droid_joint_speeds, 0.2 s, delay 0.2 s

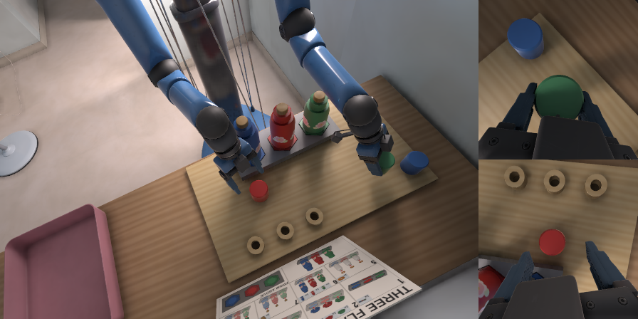R joints -12 8 102 2 -89 -5, 547 -109 152, 34 11 -93, 30 -96 -1, 80. L joints -2 22 69 -19 -68 41, 660 268 95, 40 30 -87, 59 -80 0, 63. Torso joints 774. Base. Camera 824 -145 829, -45 5 -89, 40 90 -15

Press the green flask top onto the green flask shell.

[0.03, -0.12, -0.20, 0.23, 0.52, -0.41, 0.15, -0.22, -0.43, 1.22, 0.02, -0.75, -0.20, 0.49, 0.000, 0.000, 0.000, 0.00]
